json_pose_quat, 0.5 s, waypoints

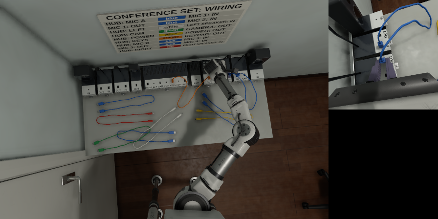R 865 -232 75, 11 -56 -82, -99 -13 -4, 15. Base. Camera 489 109 1319, 13 1 -99, 4 -100 0
{"arm": {"position": [0.865, -0.232, 0.075], "rotation": [0.182, 0.714, -0.633, 0.236], "gripper": 0.015}, "base": [0.000, 0.000, 0.000]}

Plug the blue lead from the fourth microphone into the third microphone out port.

{"arm": {"position": [0.864, -0.232, 0.066], "rotation": [0.181, 0.717, -0.630, 0.237], "gripper": 0.000}}
